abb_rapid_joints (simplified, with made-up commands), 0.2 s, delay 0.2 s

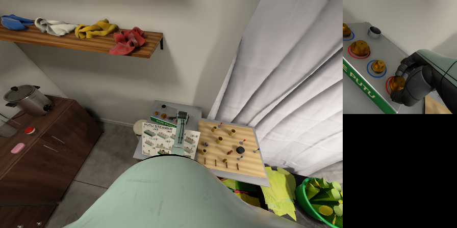R joints 13 17 76 1 -55 0, 689 -97 883, 1 1 -100, 97 -23 1, 42, tips 19 25 148, 31 85 150, 8 86 149, -13 52 67. Torso joints 793. Base. Camera 103 30 1767, 60 -6 -80, -7 -100 2
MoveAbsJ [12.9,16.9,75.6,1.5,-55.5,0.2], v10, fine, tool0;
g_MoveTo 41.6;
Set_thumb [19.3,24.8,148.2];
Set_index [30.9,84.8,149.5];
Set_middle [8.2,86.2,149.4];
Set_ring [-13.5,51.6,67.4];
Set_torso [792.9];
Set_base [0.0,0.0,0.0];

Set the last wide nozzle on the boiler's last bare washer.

MoveAbsJ [6.6,17.7,74.5,-20.1,-60.8,36.8], v500, fine, tool0;
g_MoveTo 26.8;
Set_thumb [21.3,39.8,146.2];
Set_index [29.7,76.6,147.7];
Set_middle [8.1,79.0,147.4];
Set_ring [-13.5,51.7,67.5];
